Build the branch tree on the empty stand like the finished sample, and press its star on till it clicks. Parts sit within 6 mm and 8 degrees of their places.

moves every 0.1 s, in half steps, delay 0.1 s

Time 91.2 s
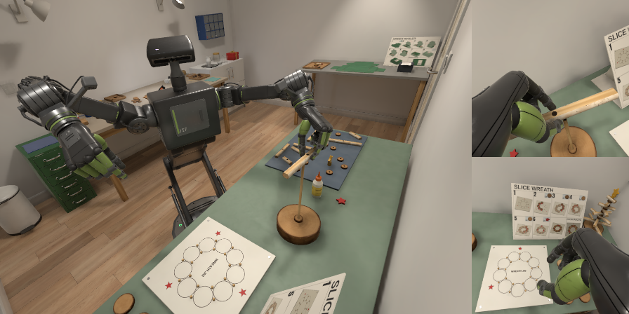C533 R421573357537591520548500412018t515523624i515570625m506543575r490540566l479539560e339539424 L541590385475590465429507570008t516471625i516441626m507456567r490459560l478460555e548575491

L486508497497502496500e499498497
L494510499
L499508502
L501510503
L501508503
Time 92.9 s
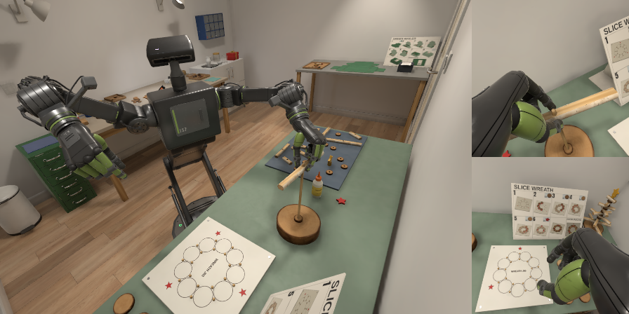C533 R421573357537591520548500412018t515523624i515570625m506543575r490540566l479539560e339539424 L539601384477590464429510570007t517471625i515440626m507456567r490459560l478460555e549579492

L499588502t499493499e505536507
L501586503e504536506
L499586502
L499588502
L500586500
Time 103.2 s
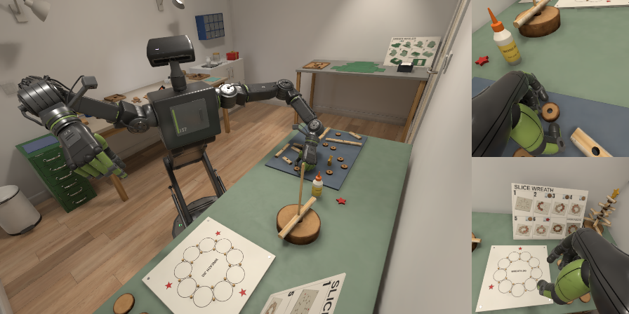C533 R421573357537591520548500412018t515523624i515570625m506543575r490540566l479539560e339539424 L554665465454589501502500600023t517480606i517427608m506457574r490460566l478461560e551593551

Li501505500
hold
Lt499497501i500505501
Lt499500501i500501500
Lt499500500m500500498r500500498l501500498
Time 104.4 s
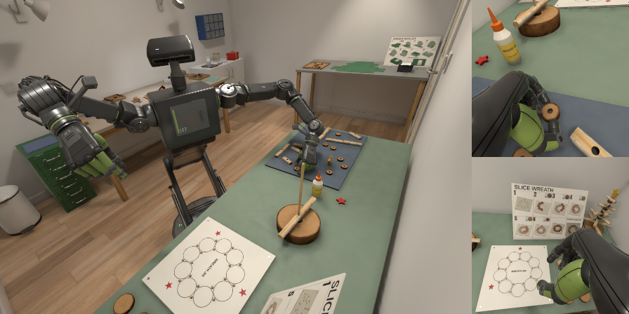C533 R421573357537591520548500412018t515523624i515570625m506543575r490540566l479539560e339539424 L554665466454589501502500600014t518475606i517434608m506457571r490459563l479460557e551593551

L497456487500498500500
L494436472500494500500
L491424451500490500500
L489424429500486500500e512490472
L488422413500484500500
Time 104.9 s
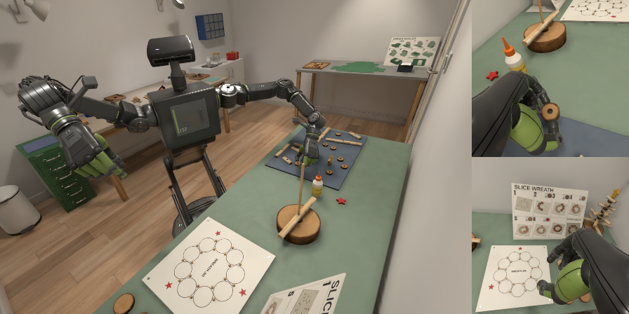C533 R421573357537591520548500412018t515523624i515570625m506543575r490540566l479539560e339539424 L553651457454589498496500600014t517475607i517434608m506457571r490459563l479460557e551591551

L487420406501482498500
L485422405500482500500
L485420405498482499500
L486420408498480499500e512480428
L486420408500480500500e507474423
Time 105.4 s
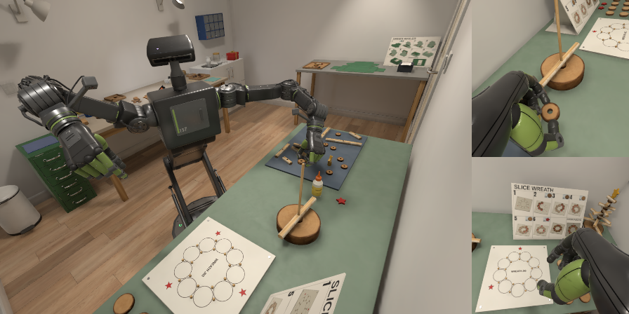C533 R421573357537591520548500412018t515523624i515570625m506543575r490540566l479539560e339538424 L550631431455589491480500598014t517475607i517434608m506457571r490459563l479460557e555589536

L486420408500482500500e501468418
L485420405498482499500
L484420407498480499500
L484418407498480499500
L487422411500482500500
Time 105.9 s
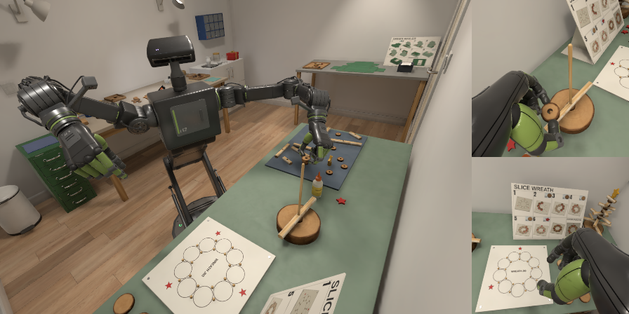C533 R421573357537591520548500412018t515523624i515570625m506543575r490540566l479539560e339539424 L546610405457589483463500593014t517475607i517434608m506457571r490459563l479460557e555581514

L487426415500484500500
L488440431499486497500
L492458453499490497500
L497476476498494499500
hold
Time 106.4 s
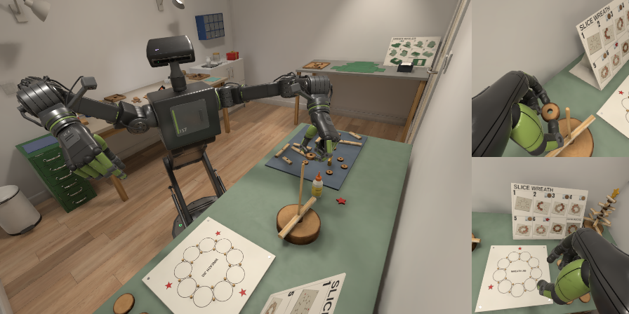C533 R420573357537591520548500412018t515523624i515570625m506543575r490540566l479539560e339539424 L544595386460589479452500588014t517475607i517434608m506457571r490459563l479460557e548572493

hold
hold
hold
L492500498
L482502495502500501500
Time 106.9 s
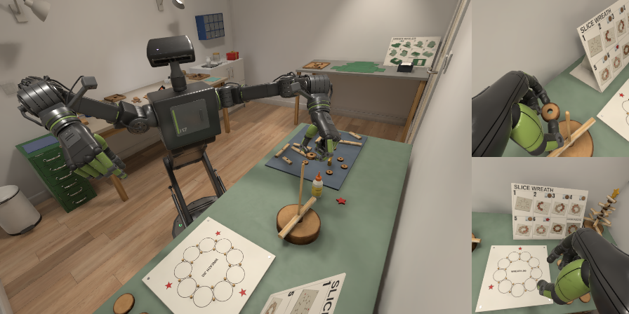C533 R421573357537591520548500412018t515523624i515570625m506543575r490540566l479539560e339539424 L544594386460589478452500588014t517475607i517434608m506457571r490459563l479460557e547571492

L477504493504500502500e493492487
L475506492e493492487
L479506494
L487510498502500501500
L496510500
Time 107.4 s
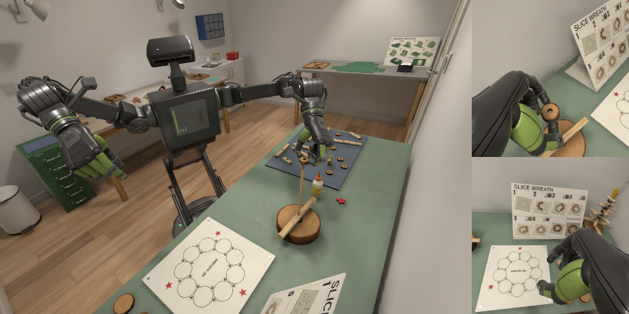C533 R421573357537591520548500412018t515523624i515570625m506543575r490540566l479539560e339539424 L538596384460589479452498588014t517475607i517434608m506457571r490459563l479460557e546570490

L499510502
L501508503
L501508503
hold
hold
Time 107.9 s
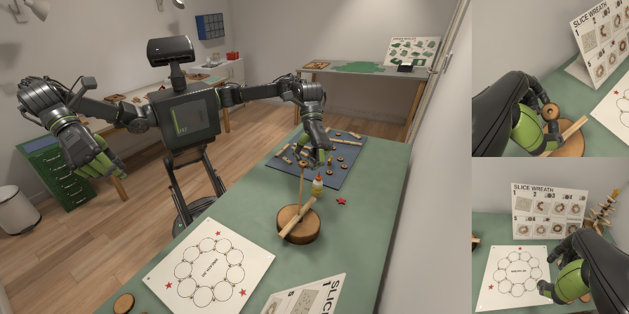C533 R421573357537591520548500412018t515523624i515570625m506543575r490540566l479539560e339539424 L538599383459589480452497588014t517475607i517434608m506457571r490459563l479460557e546572490

hold
L501512503
L501528503
L501552503
L499568502
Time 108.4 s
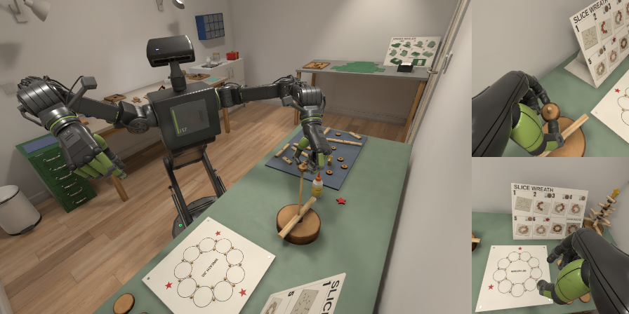C533 R421573357537591520548500412018t515523624i515570625m506543575r490540566l479539560e339539424 L538603383459589480452498588014t517475607i517434608m506457571r490459563l479460557e547573490

L499578502e507534508
L501580503e505530503
L501580503e504530502
L499580502
L499580502
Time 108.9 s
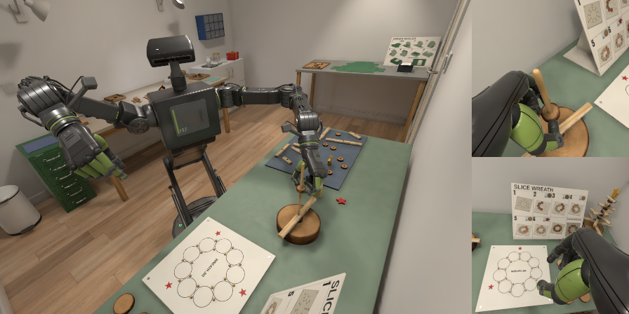C533 R421573357537591520548500412018t515523624i515570625m506543575r490540566l479539560e339539424 L538625383459589480452497588014t517475607i517434608m506457571r490459563l479460557e549582491

L501582503
L501582503
L499576502
L499558502
L499538502e496514498
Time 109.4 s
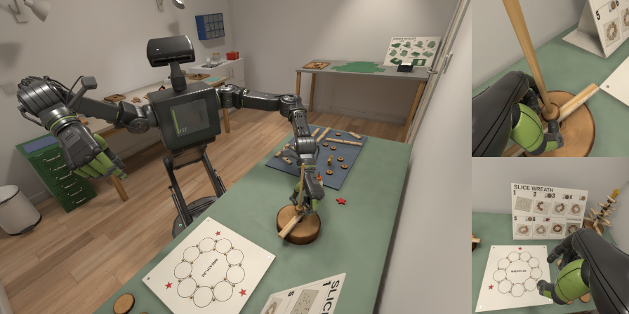C533 R421573357537591520548500412018t515523624i515570625m506543575r490540566l479539560e339539424 L538647383459589480452497588014t517475607i517434608m506457571r490459563l479460557e548592491

L502518501e497502496
hold
hold
hold
hold
hold
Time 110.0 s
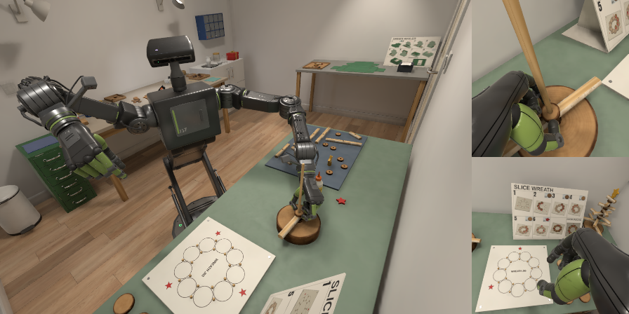C533 R421573357537591520548500412018t515523624i515570625m506543575r490540566l479539560e339539424 L538651383459589480452498588014t517475607i517434608m506457571r490459563l479460557e548594490

L499496502i500501500
Lt500499500i500500501
Lt500502500i500498500
Lt500505500i500496499
Lt499507501i499493499m500500501r500500501l500500501
Lt499504500m500500502r500500502
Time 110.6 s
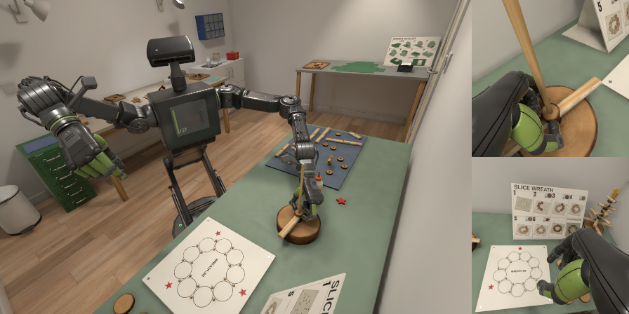C533 R421573357537591520548500412018t515523624i515570625m506543575r490540566l479539560e339539424 L538651383459589480452498588018t517477607i517432608m506457571r490459563l479460557e548594490

Lt500501499m500500502l500500502
Lt500499499m500500502
Lr500501501l500501501
Lr500501501
L503494504
L508484506
L515470510
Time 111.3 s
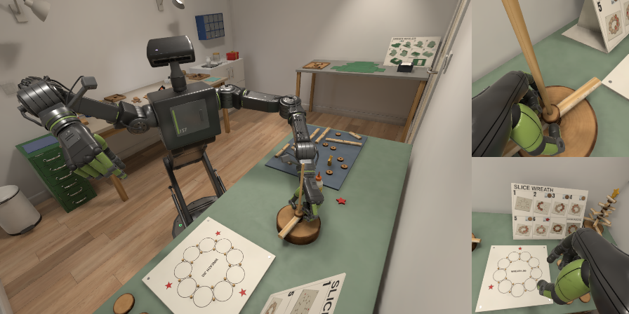C533 R421573357537591520548500412018t515523624i515570625m506543575r490540566l479539560e339539424 L538650383459589480452497588024t516481606i516426607m506457574r490460566l478461559e548594490

L521460515
L521460515
L517464511
L510478507
L504490504
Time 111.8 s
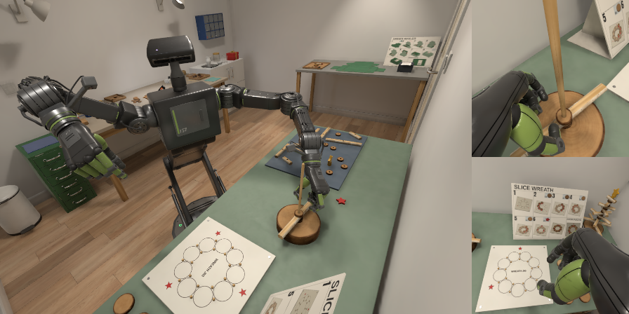C533 R421573357537591520548500412018t515523624i515570625m506543575r490540566l479539560e339539424 L543642386459589480452498588024t516481606i516426607m506457574r490460566l478461559e550591493

hold
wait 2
Lt500500501i499499502
Lt501504508i499493510
Lt503515515i498481516
Lt499525515i500476513
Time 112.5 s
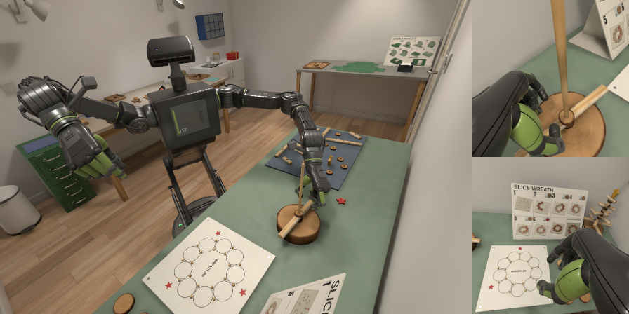C533 R421573357537591520548500412018t515523624i515570625m506543575r490540566l479539560e339539424 L543641386459589480452498588026t517482609i515423612m506457574r490460566l478461559e550590494

Lt499525507i501482505
Lt498515501
Lt499506500i500495499
Lt499503500
hold
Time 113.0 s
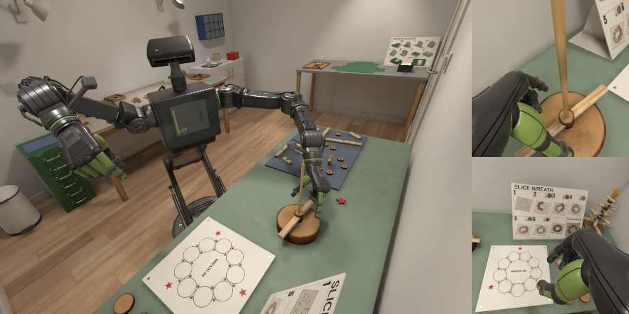C533 R421573357537591520548500412018t515523624i515570625m506543575r490540566l479539560e339539424 L543641386459589480452498588069t516511623i515396624m506457574r490460566l478461559e550590494

hold
L499494520t500489501i500511502
L500488540498498499500t500484502
L503480573498494499500t500486501i500514501
L505474601500492500500t500489500i500511500e528478599
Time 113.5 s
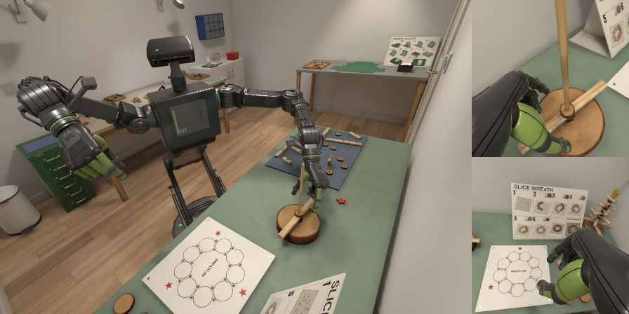C533 R421573357537591520548500412018t515523624i515570625m506543575r490540566l479539560e339539424 L543639392460589479451498587053t516499625i515405626m506457574r490460566l478461559e551590498

L507470620500492500500t500490500i500510500e522478612
L506468626500492500500t500489500i500510500
L508472627500492500500t500490500i500511500
L515476626500492500500t500491500i500511500
L526488625500492500500t500492500i500506500
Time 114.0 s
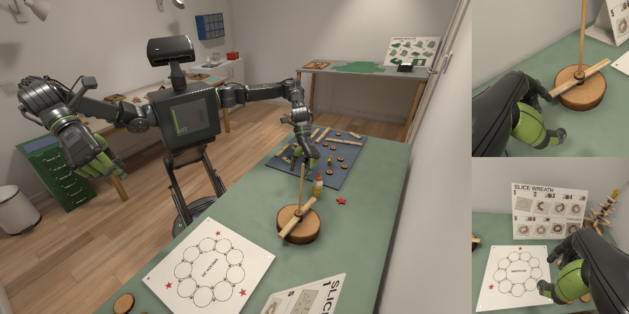C533 R421573357537591520548500412018t515523624i515570625m506543575r490540566l479539560e339539424 L546632424463589475444500583028t516483625i515423626m506457574r490460566l478461559e556586529

L539498623500492500500t500498500i500505500
L550506619502492501500i500502500
L556512616503494499500t500496499i500507499
L558514612501494498500t500497500i500501500
L559514610500492500500e447506583
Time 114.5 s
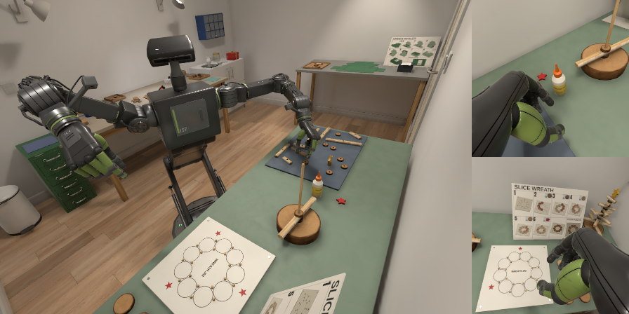C533 R421573357537591520548500412018t515523624i515570625m506543575r490540566l479539560e339539424 L558633456466590472438500578018t516477624i515432625m506457574r490460566l478461559e548587561

L560516611500492500500e446510576
Re500502500 L560516613501492498500e446512567
L560514613501492498500e450508555
L560514611500492500500e451512549
L560516611501492498500
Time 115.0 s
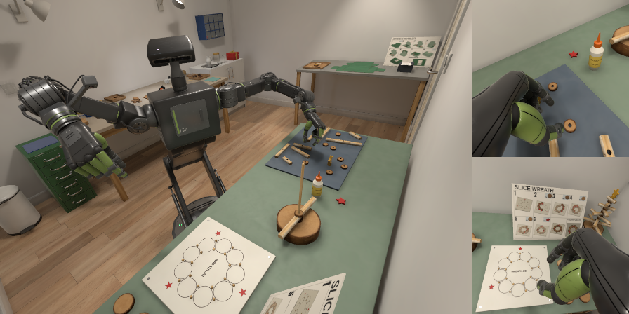C533 R421573357537591520548500412018t515523624i515570625m506543575r490540566l479539560e339539424 L574637486469590469431501573018t516477625i516430626m506457574r490460566l478461559e533589580

L559516610501492498500
L559516610501492498500
L560514611501492498500
L560516611501490498500e484522510
L559516610501490498500
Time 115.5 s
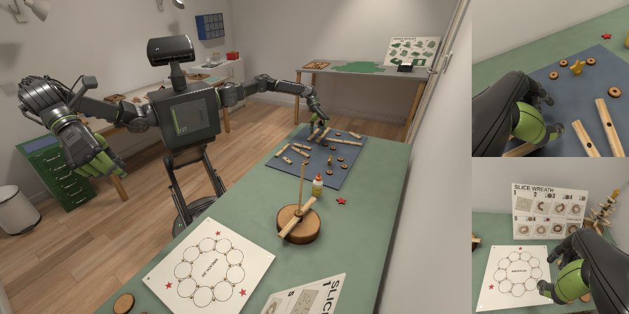C533 R421573357537591520548500412018t515523624i515570625m506543575r490540566l479539560e339539424 L590642516472590467426502567018t516477625i516430626m506457574r490460566l478461559e524593588

L558514608501492498500
L556516602501492498500
L547524580
L536532552501496498500
L526536524
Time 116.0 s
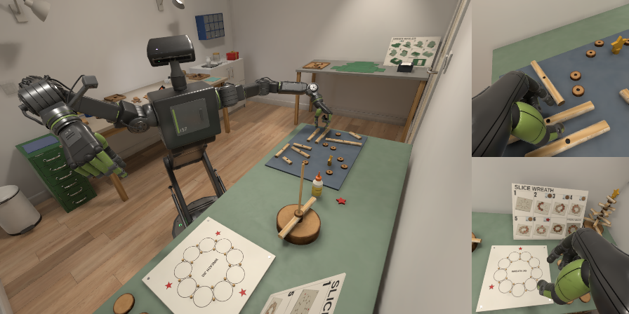C533 R421573358537591520548500412018t515523624i515570625m506543575r490540566l479539560e339539424 L605648542475590465422503562018t516477625i516430626m506457574r490460566l478461559e525597587

L515532505
L505518498
hold
hold
L498498499
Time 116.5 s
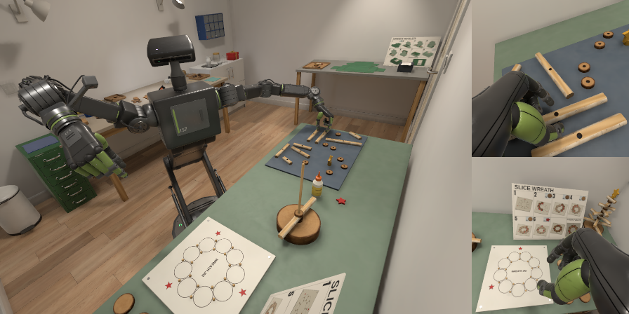C533 R421573357537591520548500412018t515523624i515570625m506543575r490540566l479539560e339539424 L608654544476590465421503561018t516477625i516430626m506457574r490460566l478461559e528600584

hold
hold
L500498496
L498498495
hold
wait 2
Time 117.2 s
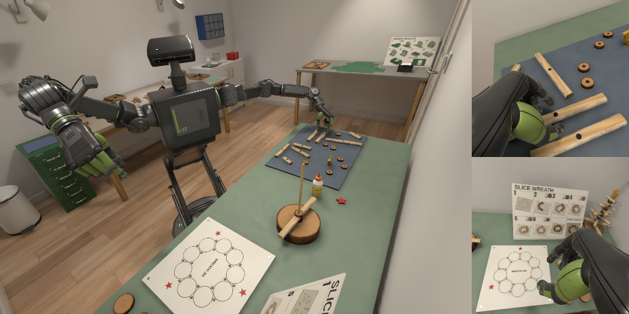C533 R421573357537591520548500412018t515523624i515570625m506543575r490540566l479539560e339539424 L608654544476591465421503561018t516477625i516430626m506457574r490460566l478461559e528600584

Le498510499
Le496520498
L499496497e496528496
Le496532494
Le497534492
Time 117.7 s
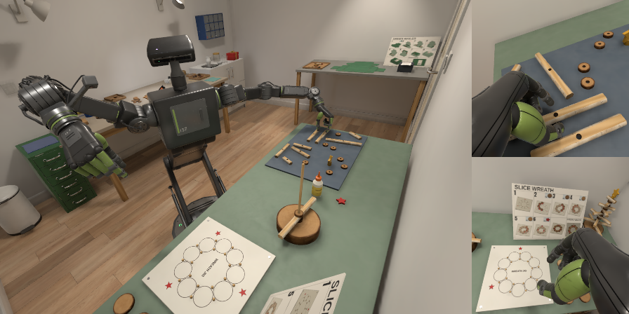C533 R421573357537591520548500412018t515523624i515570625m506543575r490540566l479539560e339539424 L608654543476591465421503561018t516477625i516430626m506457574r490460566l478461559e528603583

Le498534490
L498496499e499532488
Le499520493
hold
hold
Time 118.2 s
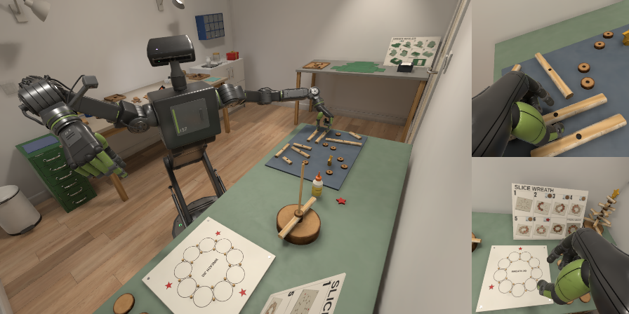C533 R421573357537591520548500412018t515523624i515570625m506543575r490540566l479539560e339539424 L607654543476590465421503561018t516477625i516430626m506457574r490460566l478461559e527611581

hold
L503508495
L506518492
L506524492
L504524493
L500520496
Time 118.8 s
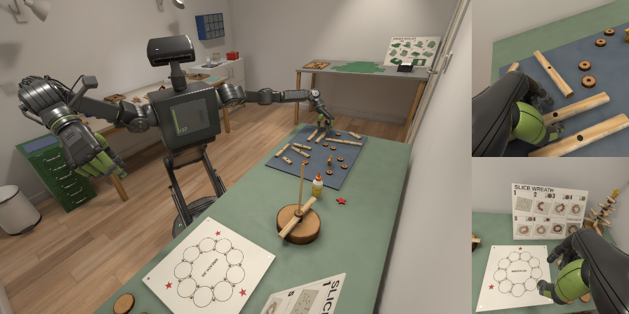C533 R421573357537591520548500412018t515523624i515570625m506543575r490540566l479539560e339539424 L608657542476590465421503561018t516477625i516430626m506457574r490460566l478461559e528612579

L499516497
L498508499
hold
Lt499500500
hold
Lt499495500i500506500
hold
